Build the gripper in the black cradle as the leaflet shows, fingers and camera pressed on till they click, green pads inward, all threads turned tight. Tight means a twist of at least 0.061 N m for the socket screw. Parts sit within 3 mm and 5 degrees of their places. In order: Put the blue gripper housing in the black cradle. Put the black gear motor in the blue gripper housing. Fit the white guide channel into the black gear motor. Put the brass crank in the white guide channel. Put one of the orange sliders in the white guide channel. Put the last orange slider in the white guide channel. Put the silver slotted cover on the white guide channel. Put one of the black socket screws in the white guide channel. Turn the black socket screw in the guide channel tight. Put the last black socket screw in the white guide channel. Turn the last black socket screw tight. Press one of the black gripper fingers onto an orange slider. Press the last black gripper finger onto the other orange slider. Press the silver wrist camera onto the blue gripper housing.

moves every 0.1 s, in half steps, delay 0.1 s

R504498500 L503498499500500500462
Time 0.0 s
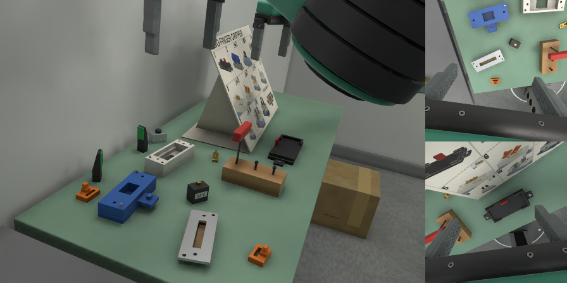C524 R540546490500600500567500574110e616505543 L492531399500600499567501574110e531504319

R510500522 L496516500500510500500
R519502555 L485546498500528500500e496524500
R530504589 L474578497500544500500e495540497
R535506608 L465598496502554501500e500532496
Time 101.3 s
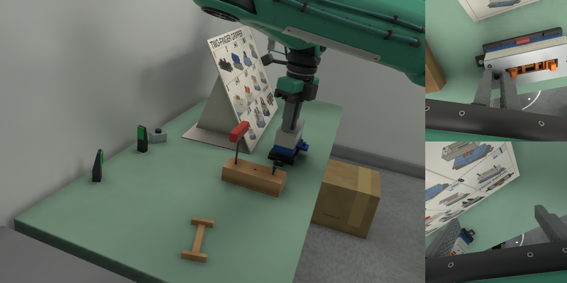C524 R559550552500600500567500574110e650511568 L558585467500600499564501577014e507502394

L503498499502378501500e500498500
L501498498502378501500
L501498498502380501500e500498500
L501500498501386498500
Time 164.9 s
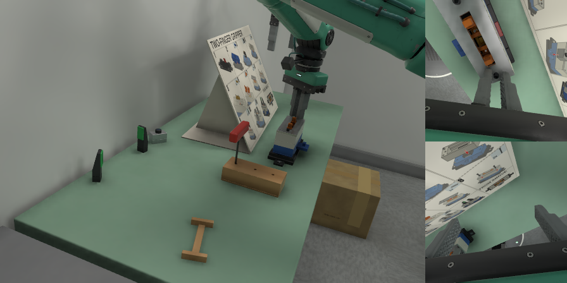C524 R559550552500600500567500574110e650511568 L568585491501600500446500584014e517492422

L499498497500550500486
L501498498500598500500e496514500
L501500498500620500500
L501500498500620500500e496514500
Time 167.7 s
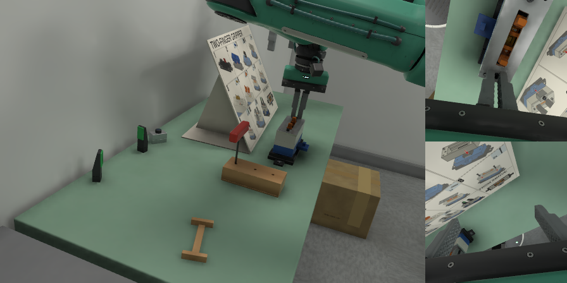C524 R559550552500600500567500574110e650511568 L567585491500600501404500529006e513505419

hold
hold
L501498498500452500510
L499498497500404500508
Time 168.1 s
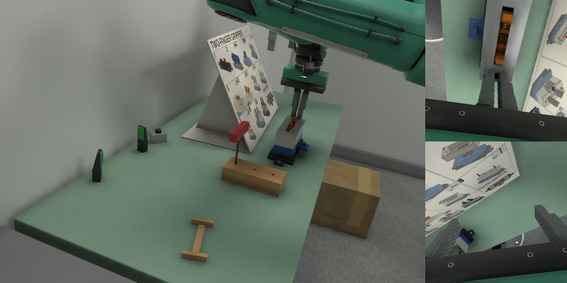C524 R559550552500600500567500574110e650511568 L568585491501600501409500541006e513505419

L501498498500380500500e501498503
L501500498500378500500
L501498498500380500500e502494504
L501498498500378500500
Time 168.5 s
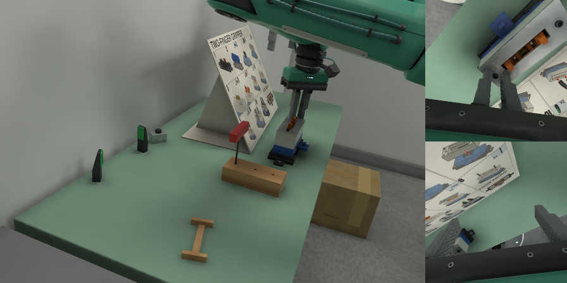C524 R559550552500600500567500574110e650510568 L567585491500600501406500466014e513504419

L501498498502378501500e504490505
L501498498502378501500
L501498498500380500500e502492504
L501498498500380500500
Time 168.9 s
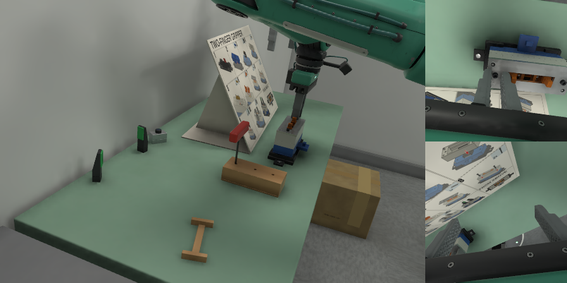C524 R559550552500600500567500574110e650511568 L567585491499600501466500406014e514502420

L501498498500378500500
L501498498502380501500e502494504
L501498498502380501500
L503498499500380500500e502492504
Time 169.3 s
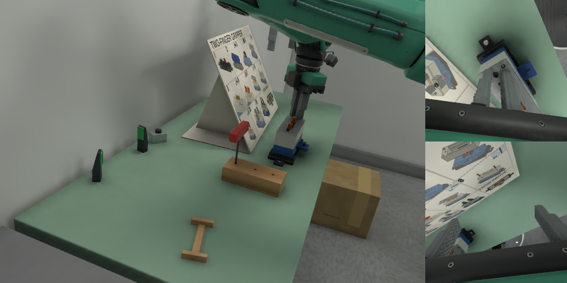C524 R559550552500600500567500574110e650510568 L567585491499600500551500414014e514501420

L501500498501378498500
L501500498502378501500e504492505
L501498498500380500500
L503496499501380498500e503490502
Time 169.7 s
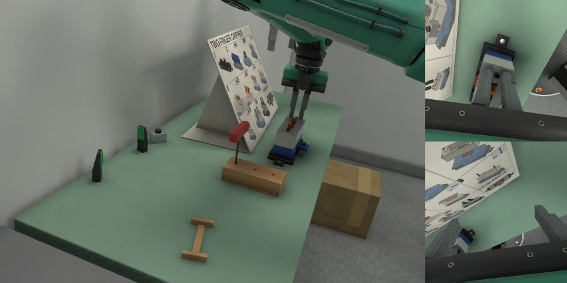C524 R559550552500600500567500574110e650511568 L567585491499600499599501484014e515499421

L501498498503380499500
L501498498502378501500
L501500498500380500500e504492505
L501498498500380500500
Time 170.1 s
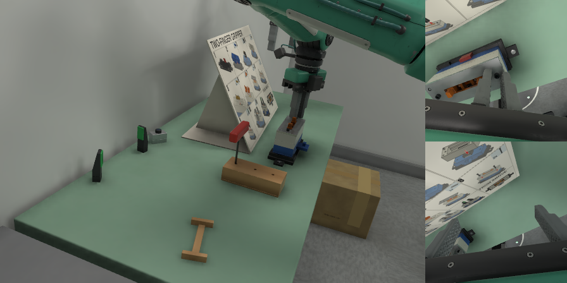C524 R559550552500600500567500574110e650511568 L567585491500600499576500566014e515497421

L501498498500380500500e503488502
L501498498503378499500
L503498499503380499500e505488503
L501498498500388500500
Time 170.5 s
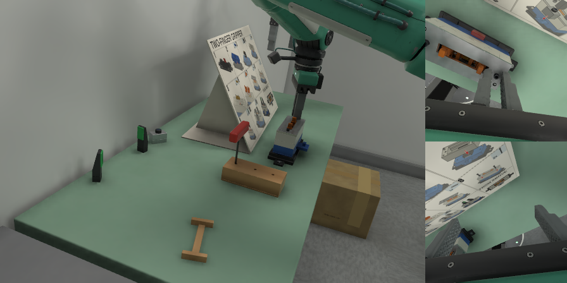C524 R559550552500600500567500574110e650510568 L567585491501600500498500600014e516494421

L501498498500426500500
hold
hold
L501498498
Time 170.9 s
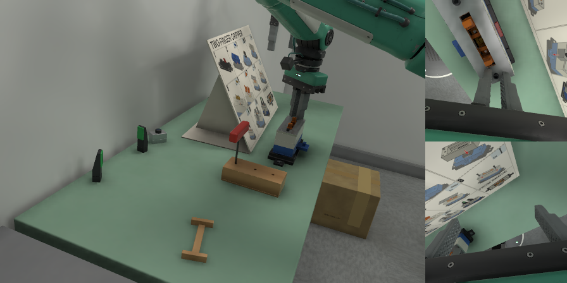C524 R559550552500600500567500574110e650510568 L567585491501600500447501585014e517492421

L501498498500508500486
L501498498500548500500
L501498498500592500500e497512501
L501498498500616500500
